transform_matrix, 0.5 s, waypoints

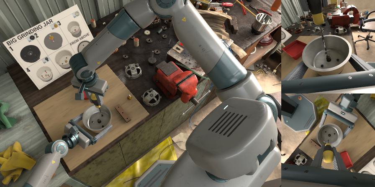R 555 49 221, -1 0 -100, 88 48 -1, 29. L 542 74 69, 16 -85 -50, -98 -18 0, 122. Base. Camera 109 201 1080, 35 -33 -88, -68 -73 0
right matrix: -0.477 0.879 -0.012 0.555 0.879 0.477 -0.004 0.049 0.002 -0.012 -1.000 0.221; gripper: 0.029
left matrix: 0.085 -0.984 0.155 0.542 -0.489 -0.177 -0.854 0.074 0.868 -0.003 -0.496 0.069; gripper: 0.122
base: 0.000 0.000 0.000

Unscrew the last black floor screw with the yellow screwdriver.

right matrix: -0.810 0.587 0.008 0.555 0.587 0.810 -0.005 0.048 -0.009 0.000 -1.000 0.202; gripper: 0.000
left gripper: 0.112
